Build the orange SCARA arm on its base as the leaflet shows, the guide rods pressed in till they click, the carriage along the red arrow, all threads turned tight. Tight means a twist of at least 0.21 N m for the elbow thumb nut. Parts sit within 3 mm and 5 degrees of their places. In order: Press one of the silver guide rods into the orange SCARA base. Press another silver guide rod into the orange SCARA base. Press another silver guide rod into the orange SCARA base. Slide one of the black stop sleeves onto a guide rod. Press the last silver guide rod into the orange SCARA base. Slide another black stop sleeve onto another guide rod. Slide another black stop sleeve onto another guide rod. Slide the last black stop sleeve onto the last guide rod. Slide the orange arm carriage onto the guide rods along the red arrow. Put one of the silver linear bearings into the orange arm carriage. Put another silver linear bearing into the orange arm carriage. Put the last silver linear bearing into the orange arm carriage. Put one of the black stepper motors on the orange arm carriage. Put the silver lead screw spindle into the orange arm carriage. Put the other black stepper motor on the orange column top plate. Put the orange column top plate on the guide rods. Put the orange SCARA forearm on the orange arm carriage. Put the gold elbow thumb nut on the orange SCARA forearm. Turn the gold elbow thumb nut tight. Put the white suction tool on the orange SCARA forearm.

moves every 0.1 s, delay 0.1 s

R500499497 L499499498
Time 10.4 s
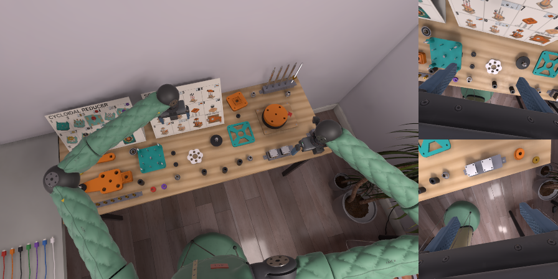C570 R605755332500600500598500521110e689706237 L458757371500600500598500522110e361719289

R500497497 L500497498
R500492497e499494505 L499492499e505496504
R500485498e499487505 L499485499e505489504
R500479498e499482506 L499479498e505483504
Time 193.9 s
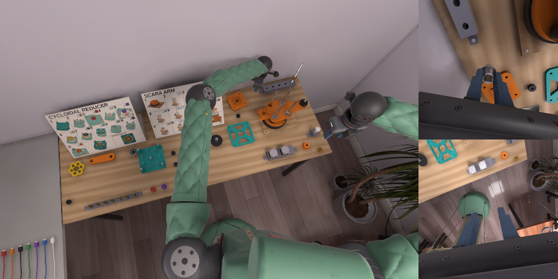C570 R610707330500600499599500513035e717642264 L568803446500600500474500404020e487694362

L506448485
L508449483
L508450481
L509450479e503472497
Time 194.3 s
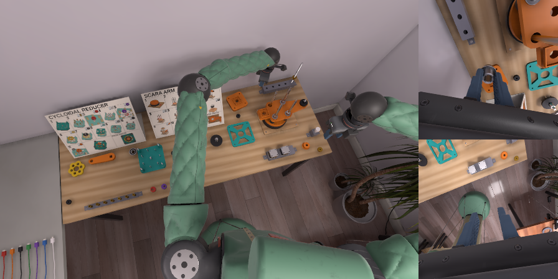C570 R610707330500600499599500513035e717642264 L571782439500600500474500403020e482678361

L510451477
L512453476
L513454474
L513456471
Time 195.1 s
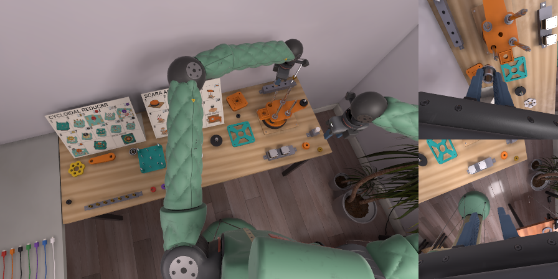C570 R610707330500600499599500513035e717641264 L583752417500600500474500403020e479653356

L503510492
L499509498
hold
hold
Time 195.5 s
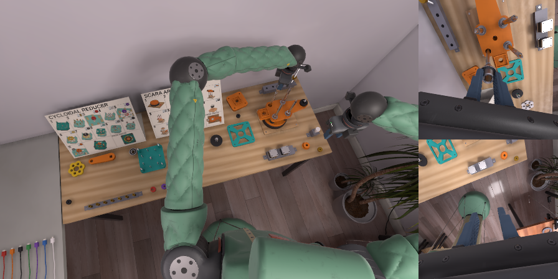C570 R610707331500600499599500513035e717641265 L584755415500600500474500403020e480654356

hold
hold
hold
L498500499
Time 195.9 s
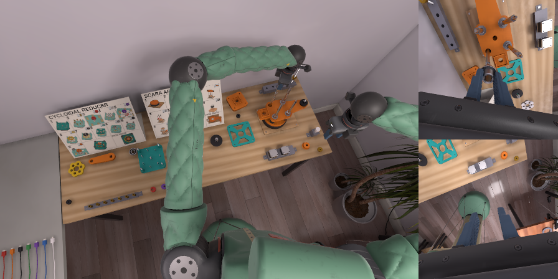C570 R610707330500600499599500513035e717641264 L584755415500600500474500404020e480654356

L498502499
L498503499
L498503499
L498504499
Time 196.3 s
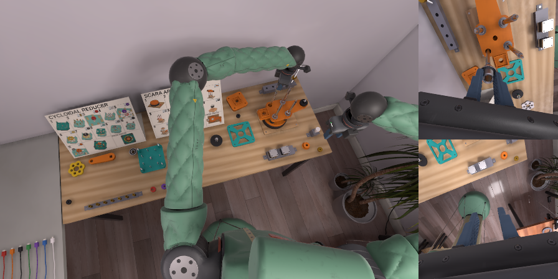C570 R610707330500600499599500513035e717641264 L584756415500600500474500404020e480655356

L499504498
L499504498
L499503499
L499504499
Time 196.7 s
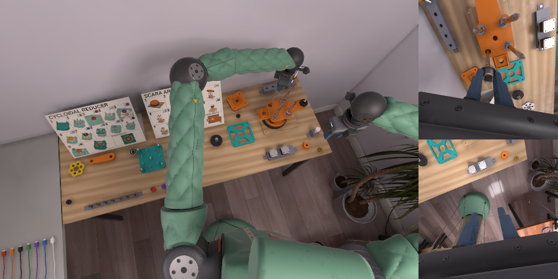C570 R610707330500600499599500513035e717641264 L584759415500600500474500403020e480656357

L499503499
L499503499
L499503499
L499504499
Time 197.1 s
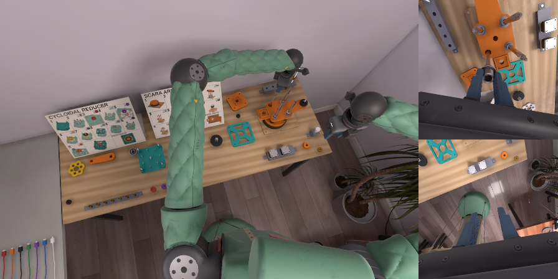C570 R610707330500600499599500513035e717641264 L584761415500600500474500403020e481657357

L498503499
L498503499
L499504498
L499503498
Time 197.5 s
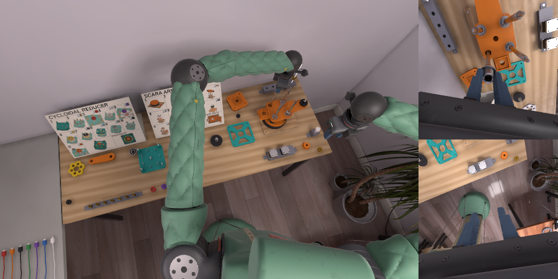C570 R610707330500600499599500513035e717641264 L584763415500600500474500403020e481659357

hold
hold
hold
L499499499499500497507
L499501499498500493500
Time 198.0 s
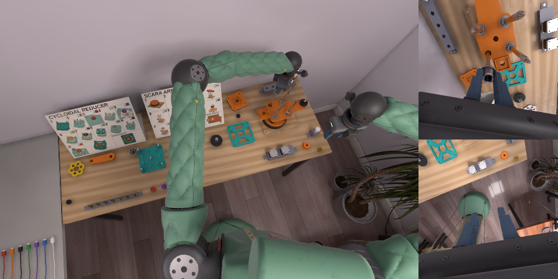C570 R610707330500600499599500513035e717641264 L584764415501600500474500404020e480659357

L499504498497500489500
L499505498496500485507
L500505498495500483500
L500506498495499482500
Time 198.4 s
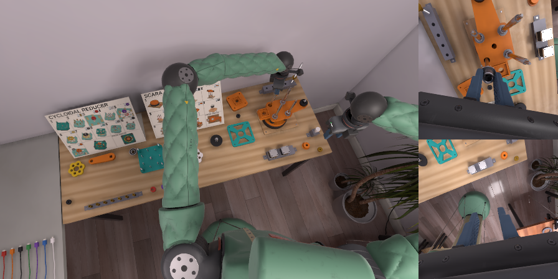C570 R610707330500600499599500513035e717641264 L585766415520598494474500404020e469667359

L500506498495500481500
L500506498495500481500
L500506498494500481500
L500506498495500482500
